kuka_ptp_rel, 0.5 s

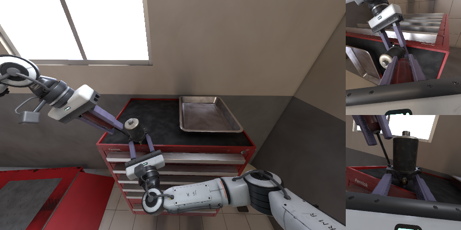R joints 57 3 -101 92 -46 -73 -83, 530 162 31, 90 40 15, 39 -92 9, 55. L joints 110 68 -95 110 -70 70 -130, 482 224 110, 29 -44 -85, -7 87 -48, 32. Torso joints 360. Camera 158 2 388, 83 2 -56, 2 -100 0

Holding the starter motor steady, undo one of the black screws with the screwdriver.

R: PTP_REL {A1 -0.07, A2 -0.16, A3 0.16, A4 -0.09, A5 -1.04, A6 -0.03, A7 0.91}
R: GRIP(44.7)
L: PTP_REL {A1 1.79, A2 -0.47, A3 -3.16, A4 0.51, A5 -0.51, A6 -1.12, A7 36.38}
L: GRIP(1.4)
